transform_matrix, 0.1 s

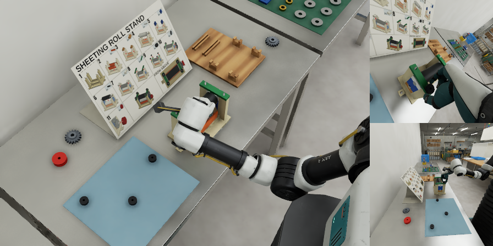R 454 -379 149, 0 0 -100, 12 -99 0, 18, tips 16 23 124, 15 70 125, 7 43 69, -10 42 60, -22 40 54. Base. Camera 246 351 1233, 18 -54 -82, -95 -31 0
matrix: 0.993 0.122 0.002 0.454 0.122 -0.993 -0.001 -0.379 0.002 0.001 -1.000 0.149; gripper: 0.018; thumb: 0.016 0.023 0.124; index: 0.015 0.070 0.125; middle: 0.007 0.043 0.069; ring: -0.010 0.042 0.060; little: -0.022 0.040 0.054
base: 0.000 0.000 0.000

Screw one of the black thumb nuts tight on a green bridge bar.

matrix: 0.870 0.492 0.001 0.451 0.492 -0.870 0.001 -0.380 0.002 0.000 -1.000 0.149; gripper: 0.019; middle: 0.007 0.043 0.071; ring: -0.010 0.039 0.064; little: -0.021 0.040 0.058
